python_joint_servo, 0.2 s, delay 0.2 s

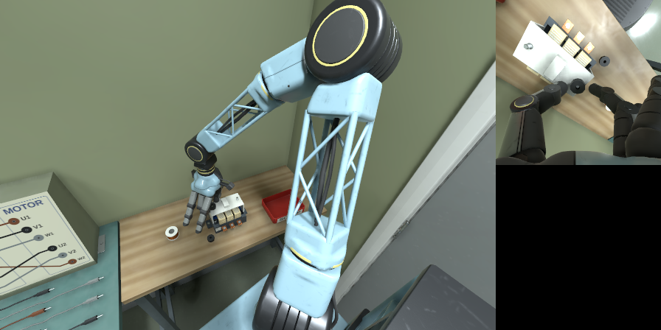R joints 62 28 66 131 -36 44 -88, 520 -44 977, -1 2 -100, -46 89 2, 38, tips 0 -32 176, 30 124 157, 0 30 178, -30 119 162. Torso joints 488. Camera 8 154 1648, 61 -44 -66, -59 -81 0
arm.servo_j([1.083, 0.484, 1.152, 2.280, -0.635, 0.766, -1.541])
arm.gripper.move(0.038)
arm.move_thumb(0.000, -0.032, 0.176)
arm.move_index(0.030, 0.124, 0.157)
arm.move_middle(0.000, 0.030, 0.178)
arm.move_ring(-0.030, 0.119, 0.162)
torso.move(0.488)

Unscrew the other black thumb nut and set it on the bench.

arm.servo_j([0.947, 0.364, 0.955, 2.287, -0.452, 0.682, -0.883])
arm.move_ring(-0.030, 0.124, 0.158)
